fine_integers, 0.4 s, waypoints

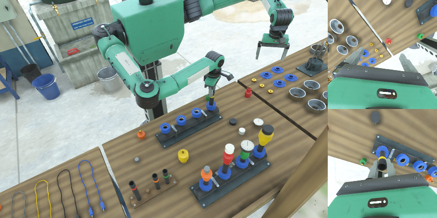R 429 147 189, 1 0 -100, 52 -85 1, 24. L 491 455 320, 0 0 -100, -73 -69 0, 108. Base. Camera 1093 -414 983, -64 26 -72, 48 87 -11
42934,14742,18944,30178,8456,133,2411,49149,45539,31955,28853,-12423,27,10836,0,0,0

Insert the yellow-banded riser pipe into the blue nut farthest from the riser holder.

42946,14766,18229,30180,8464,149,1823,49131,45527,31967,28859,-12428,22,10836,5,-5,-1
